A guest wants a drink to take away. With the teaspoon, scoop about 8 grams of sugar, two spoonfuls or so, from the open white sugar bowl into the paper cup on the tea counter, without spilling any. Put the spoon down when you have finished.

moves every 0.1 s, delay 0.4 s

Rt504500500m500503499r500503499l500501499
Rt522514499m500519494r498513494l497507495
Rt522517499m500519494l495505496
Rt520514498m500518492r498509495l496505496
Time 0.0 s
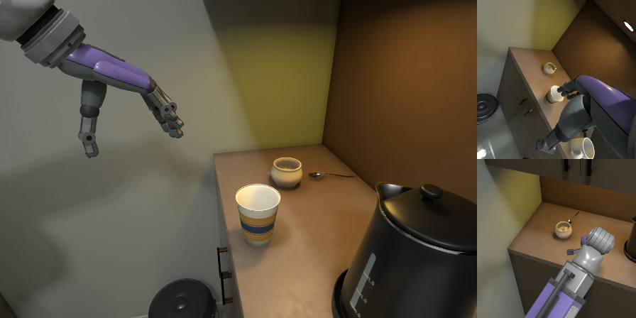C528 R461537340500600500578500562094t515490622i521603619m504605623r487605619l472601598e419498323

Rt515506497m500517490r499507495l496507494
Rt514502496m500516489r499507495l496510491
Rt512501496r499506495l497509492
Rt511501496m501508494r499506495
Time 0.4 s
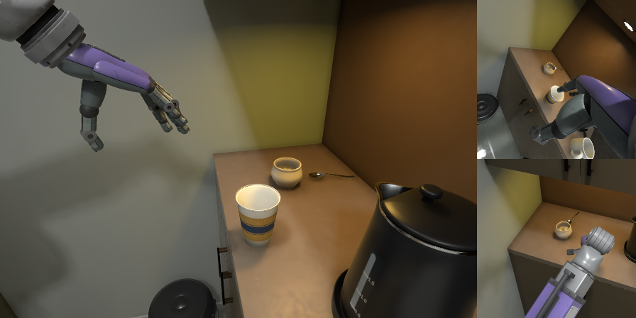C528 R461537340500600500578500562094t535503622i521603619m504623618r486617614l468607595e419498323

Rt510501496r499506495
Rt508501497m500503498r499507493
Rr499509492
Rt504501499
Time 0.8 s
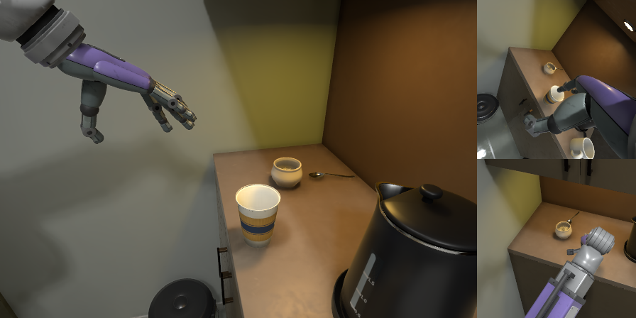C528 R461537340500600500578500562094t552507617i521603619m504640606r485625609l464617586e419498323

Rt504501498
hold
R501500501t503500498
R503501503t504500498
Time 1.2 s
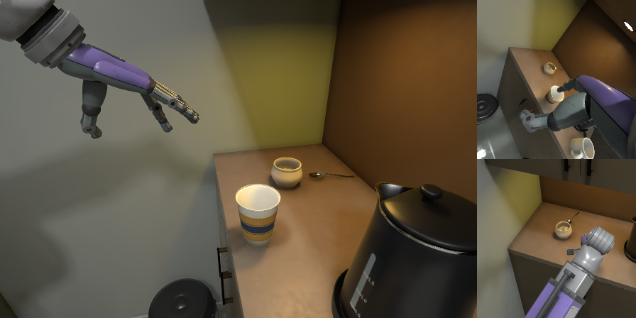C528 R461537340500600500578500562094t562508614i521603619m504644603r483635600l464618584e419498323

R507504506500501500500
R510506510501502500500t504499498
R515508514501503500500t504498498
R519510517501504500500t504496498
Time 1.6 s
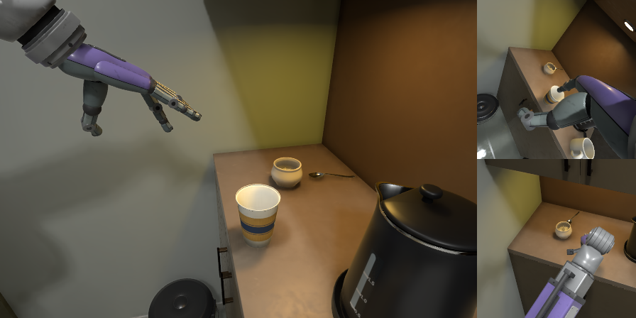C528 R461537341500600500578500562094t566508611i521603619m504644603r483637598l464618584e419498323

R523512521501504500500t503496496
R525514524501504500500t505495498
R526515525501505500500t507495499
R527515525502505500500t506495498
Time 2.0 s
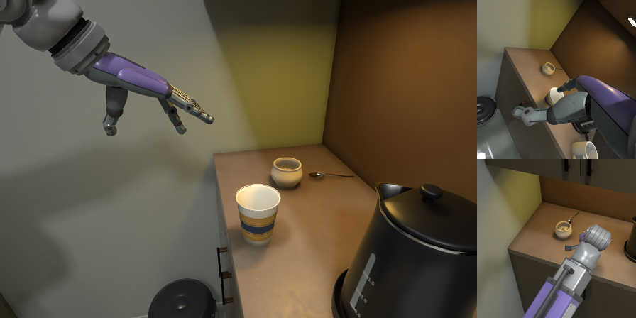C528 R466540346499600501580500559094t573504611i521603619m504644603r483637598l464618584e423500327

R527515524502505500500t509496493
R527515524501505500500t511503490
R526515525501505500500t510506491
R527514525502505500500t508506492
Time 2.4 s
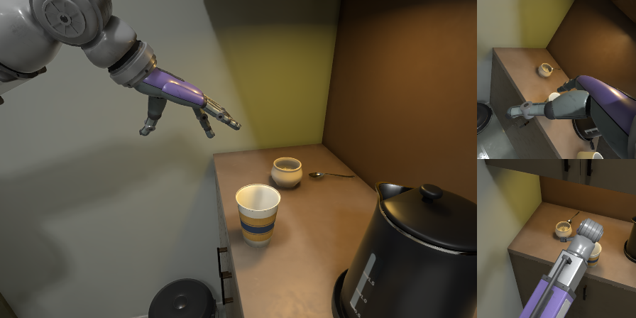C528 R477546356499600502584500554094t579500608i521603619m504644603r483637598l464618584e431505335

R527514524502504500500t506501495
R527514524501504500500t505499496
R526515524501505500500t505500495
R526515525502505499500t507504492
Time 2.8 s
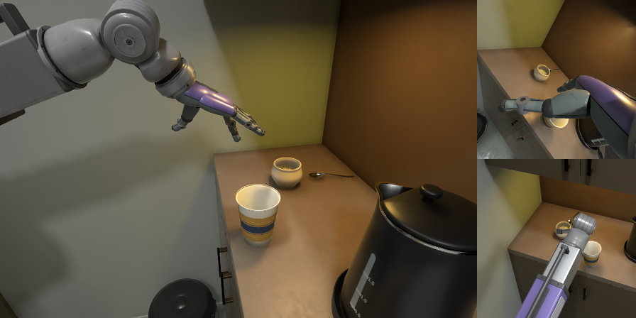C528 R488553367498600504588500548094t591502597i521603619m504644603r483637598l464618584e441510345

R526515524502505499500t507505492
R527514525501505500500t506504493
R527514524501505500500t505503493
R526514524502504500500t506502490
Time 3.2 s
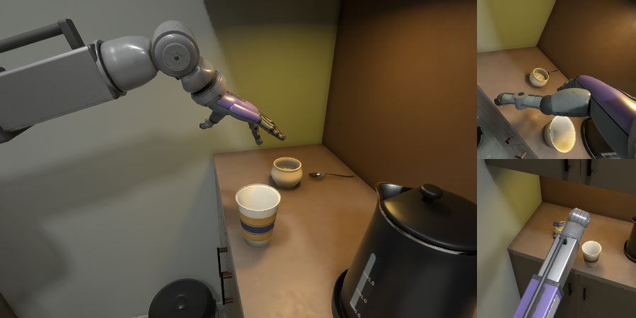C528 R500560377497600506591500542094t598503591i521603619m504644603r483637598l464618584e452515354

R526515524502504500500t508501486
R526515524501505500500t510502481
R526514524501505500500t510503480
R527514524502505500500t508505480
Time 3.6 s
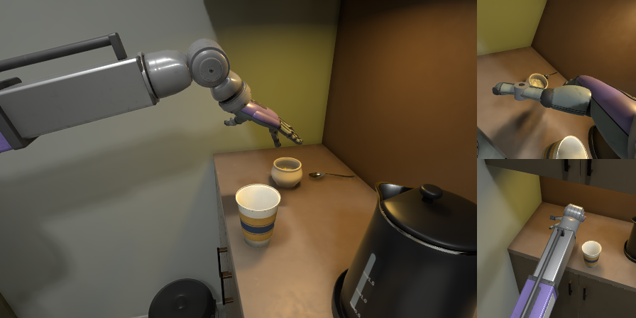C528 R511566388497600508594500535094t606508581i521603619m504644603r483637598l464618584e462520364

R526514525502505499500t505510483
R526515524501505500500t500516489
R525513523501504500500t497517496
R523512521501504500500t495514501
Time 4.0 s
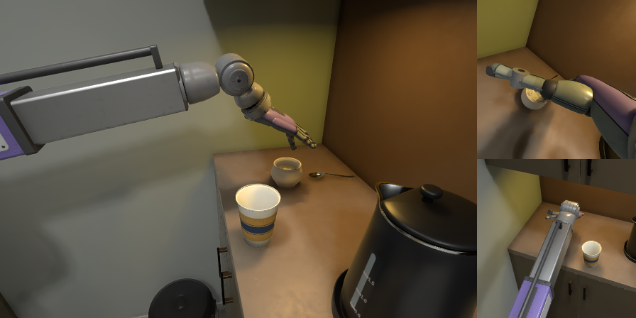C528 R522573399497599510596500529094t619512559i521603619m504644603r483637598l464618585e473526374

R519510517501504499500t495509502
R515508514501503499500t496505502
R510505510501502500500
R507503507501501500500t499501499
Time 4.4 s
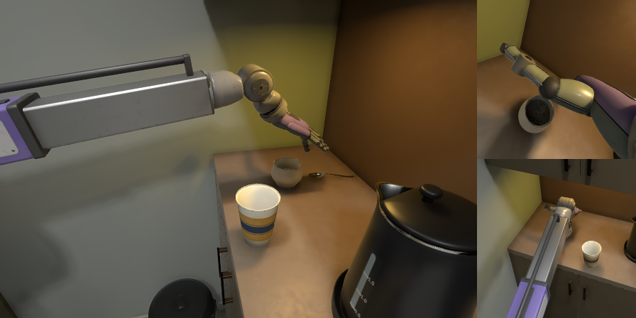C528 R534579409497599512597501522079t620530546i521603619m504644603r483637598l464618585e484531385

R503501503
R501500501
hold
hold
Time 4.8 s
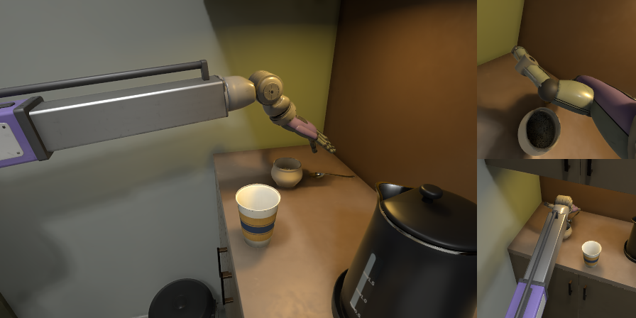C528 R540583415497599513598501518072t615537548i521603619m504644603r483637598l464618585e490535391

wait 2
R499498499
R498498498
hold
R499498499
hold
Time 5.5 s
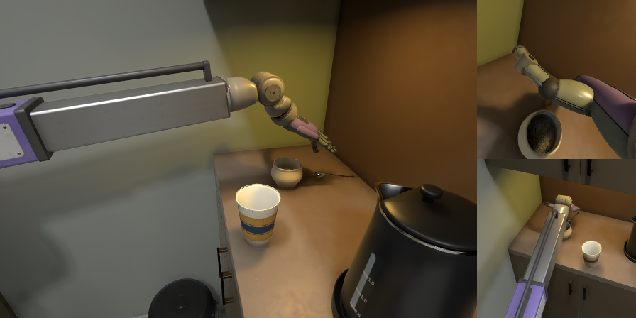C528 R540583416497599514598500518072t615537546i521603619m504644603r483637598l464618585e491535392

Rt500500501
R499500499t501500500
R500506499500499499500
R502514499500498498500t500500499
R504524498500495498500
R505530497500494497500
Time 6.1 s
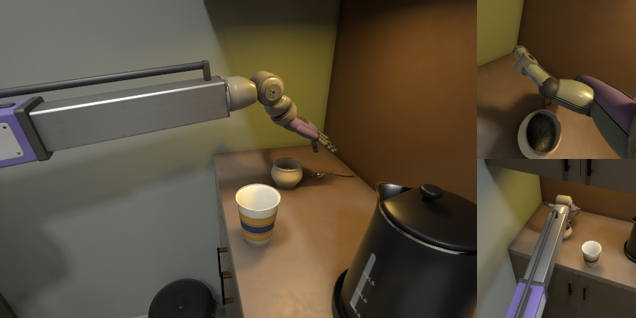C528 R540583416497599514598500518072t615537547i521603619m504644603r483637598l464618585e491535392

R504531497500495497500t500500501
R503527498500496498500
R501520499
R500513499500499499500t500500499
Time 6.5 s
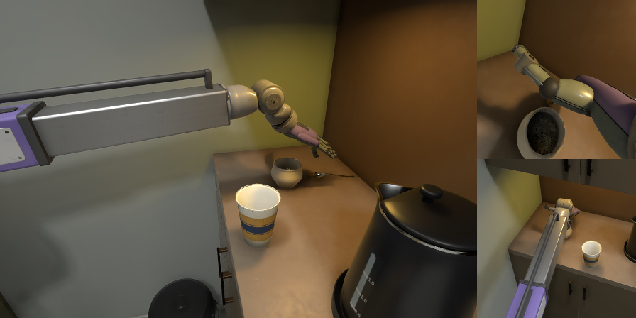C528 R541589415499599513598498522072t615538546i521603619m504644603r483637598l464618585e492541391

R499509498
R499507497
R499503495
R498500491501501500500
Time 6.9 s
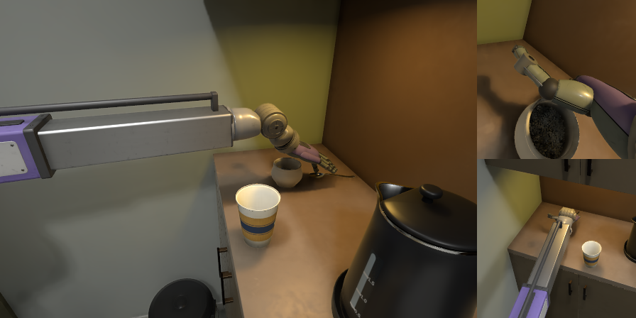C528 R543601415501599513596496528072t615537547i521603619m504644603r483637598l464618585e493553389

R497499486500502501500
R495499481500502501500
R492498477499502501500t500500501
R488498474499503501500
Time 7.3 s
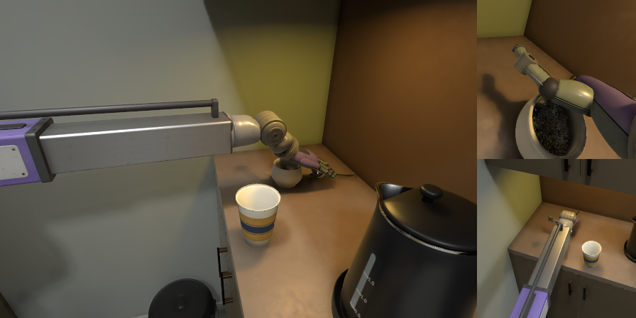C528 R543604414501599513596495528072t615537546i521604619m504644603r483637598l464618585e493555388

R484498473498503501500
R481499474496503501500t500500499
R478498476495502501500
R476498479494502501500
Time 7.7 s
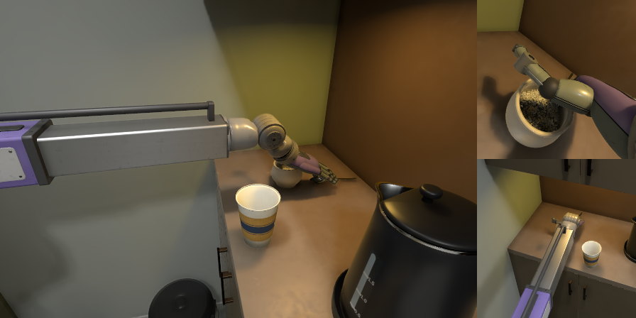C528 R541604407501599513597496525072t615537546i521604619m504644603r483637598l464618585e491554382

R474498482493502501500
R472498485492502501500
R470498489492502501500t500500501
R468498492491501501500
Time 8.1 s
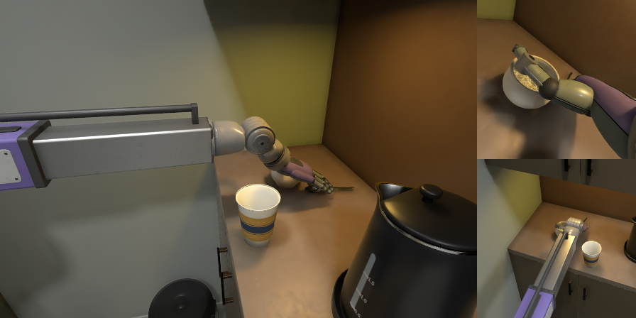C528 R534604396501600509598498522072t615538546i521604619m504644603r483637598l464618585e483553375

R467498495490501501500
R468498498490501501500
R468498502490500501500
R469499505490500501500
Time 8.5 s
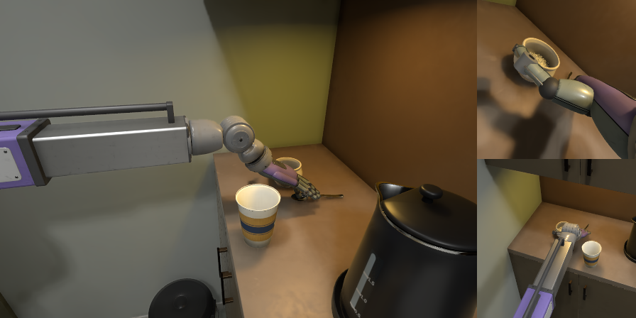C528 R523603389500600499598500519072t615538546i521604619m504644603r483637598l464618585e472552374

R473499507491500501500
R479498507493500501500
R486495505496500501500
R492490502498500501500
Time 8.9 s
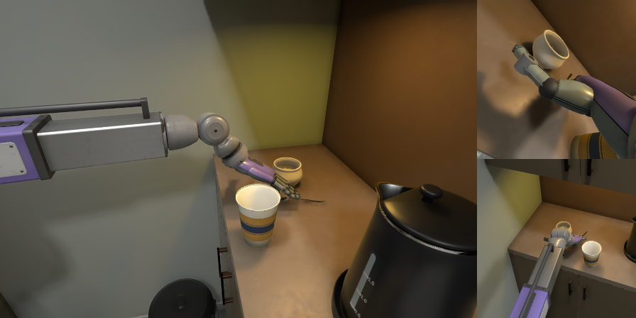C528 R508602387500598483598503517072t615538547i521604619m504644603r483637598l464618585e456550380

R497481501
R499475500
R499477500
R499482499
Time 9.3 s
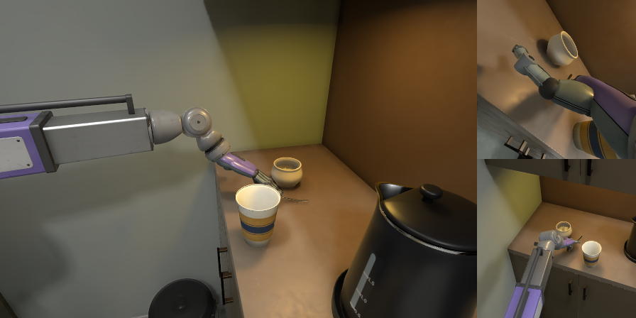C528 R500602389499597474598505517072t615538547i521604619m504644603r483637598l464618585e450550384

hold
R500496499
hold
hold
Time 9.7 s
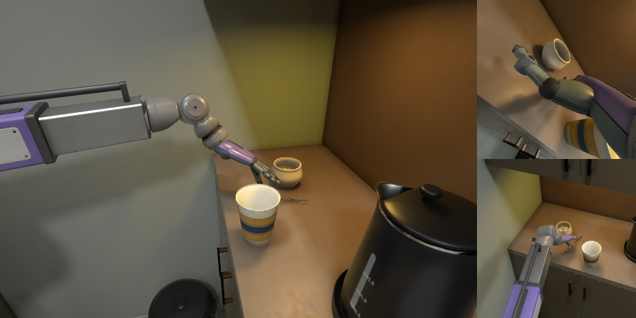C528 R499592390499597474598506517072t615538547i521604619m504644603r483637598l464618585e450541385

Rt500501498
Rt498492512m500497502r500498502
Rt487476536i501500500m501487509r501478515l500495505
Rt464464556i502500500m502477515r503431517l507462519
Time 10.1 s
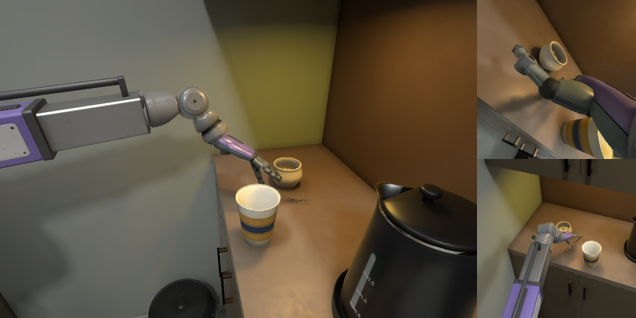C528 R499591390499597474598506517072t615538547i521604619m504644603r483637598l464618585e450541385

Rt436464557i502500500m502470515r506408490l513431508
Rt418475539m501474510r507425467l515427482
Rt439488518i501500500r504463468l507452472
Rt463497505l509482476
Rt488500500r501496492
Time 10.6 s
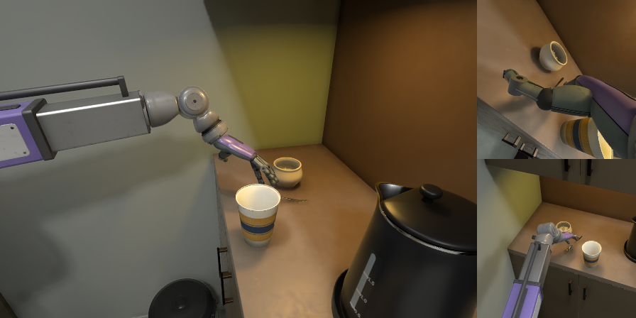C528 R499591390499597474598506517088t602515583i522604619m505631613r484609616l466607594e450541385

R499499500499499500500t494502500i500498501m500497501r501497493l504499495
R500499500499498500500t498505499i500496501m500494500
R501500500500496500500t498505500i500496501
R501500499501493500500t499505500i500497501m500495500
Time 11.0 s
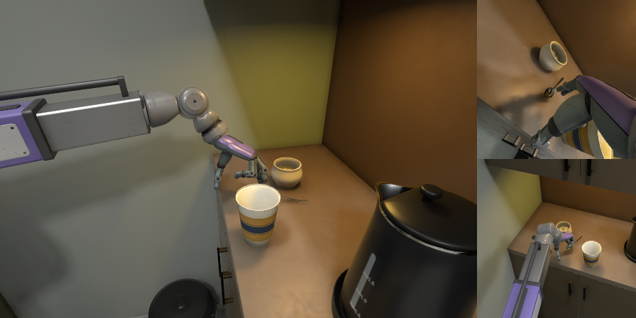C528 R499591390499597474598506517094t521490622i524604619m506606622r491534585l479533576e450541385

R502500499500490500500t500505500i500499500m500495500
R503500500500487501500t500505500m500494500
R504500500500484501500t500505500i500497501m500495500
R504500500501482501500t500505500i500496501m500495500
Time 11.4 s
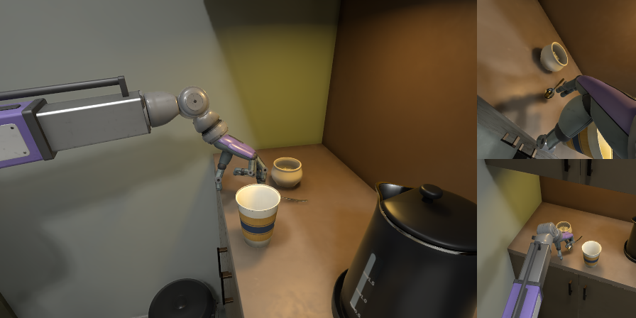C528 R500591390500596473598506521090t515495622i524600620m506600623r491531579l482532571e450541384

R503500500501482501500t500504500i500496501m500495500
R504500500501482501500t500504500i500496501m500495500
R504500500500482501500m500495500
R504500500500481501500t500503500i500497501m500495500
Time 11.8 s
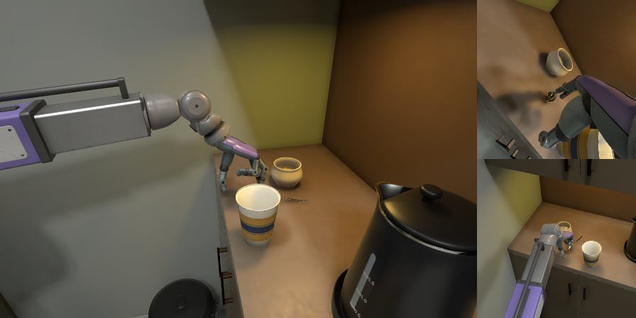C528 R501591390503596473592507538082t515500622i524598621m506594623r492531579l482532571e452541381

R504500500501481501500i500496501m500495500
R504500500501482501500t500503500i500495501m501495500
R504500500500482501500i500495501m501495500
R504500500500482501500t499503500m500495500
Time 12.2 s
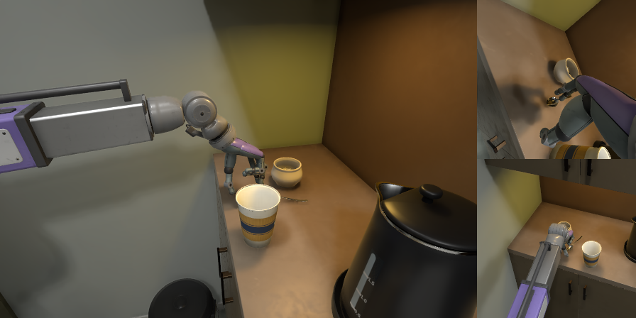C528 R503592391509597475579508561071t515505622i524593622m506588623r492531579l482532571e455541376

R504500500500482501500t499503500i500498500m500495500
R504501500500482502500t500503500m500495500
R504501499501482502500t500503500i500498500m500495500
R504500499501481501500t500503500i500497500m500495500
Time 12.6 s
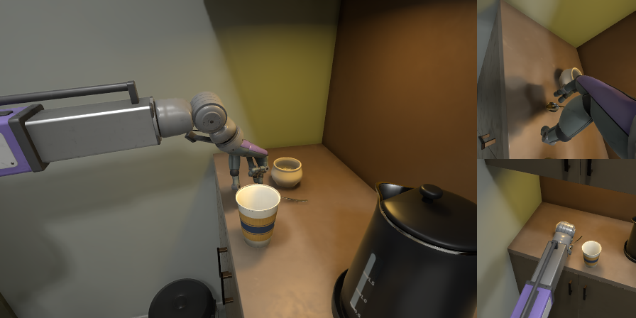C528 R505592391514597479560509580062t516508622i524588623m507582623r492531579l482532571e460541371

R504500500500481501500t500504500i500496500m500495500
R505500500500482501500t500504500m500495500
R505500500500482502500i500497500m500495500
R504500500500482502500t500503500i500497500m500495500
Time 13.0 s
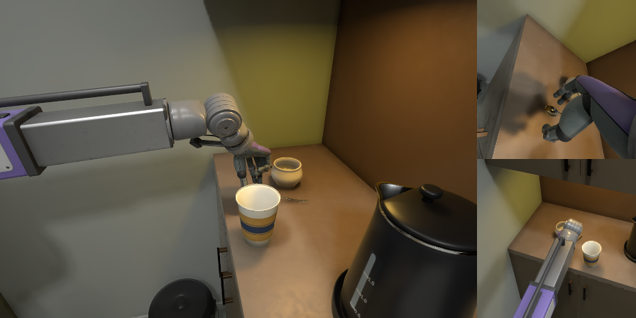C528 R508593391517597484533510594053t515513622i523585623m506575623r492531579l482532571e470541366

R504501500500482501500t500503500i500497500m500495500
R504501500501482501500t500503500i500497500m500495500
R505500500501482501500t500505500i500497500m500495500
R505500500500483501500t500505500i500496500m500495500
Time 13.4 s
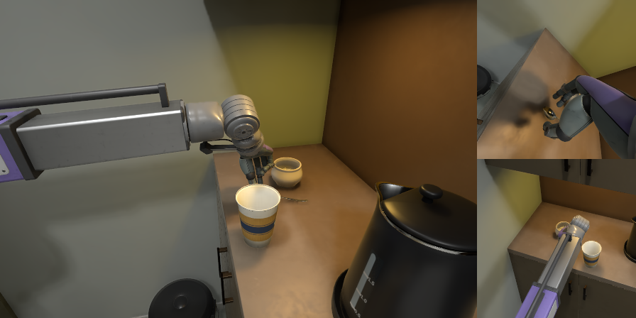C528 R510593392519597488509510599044t515516622i523581623m506569623r492531579l482532571e476541365

R504500499500483501500t500505500i500494500m500495500
R503500500500485502500t500505500i500493500m500495500
R502499500500489501500t500505500i500493500m500495500
R501499500500493500500t500505500i500493500m500495500
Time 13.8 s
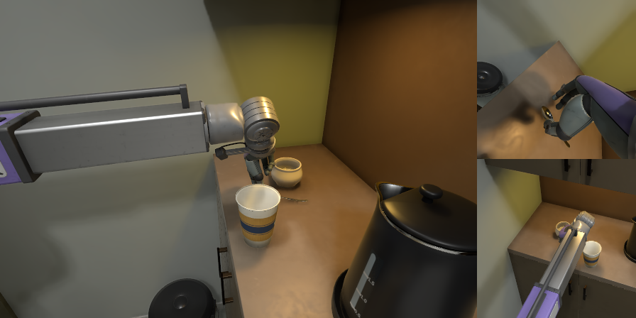C528 R512594392520598494483510598036t515520622i523578623m506563623r492531579l482532571e485542364

R500499499500495500500t500506500i500493500m500495500
Rt500506500i500493499m500496500
Rt500506500i500493499
Rt499506500
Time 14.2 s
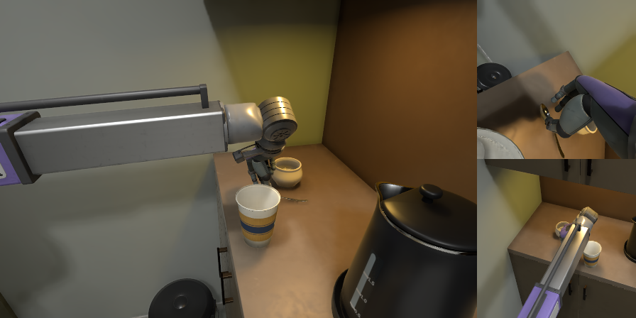C528 R513594393520598498462509592023t515526622i523570623m506557623r492531579l482532571e493542365

Rt499505500
Rt500506500i500497500
R500500500t500506500i500496499
R500503499t500506500i500496499
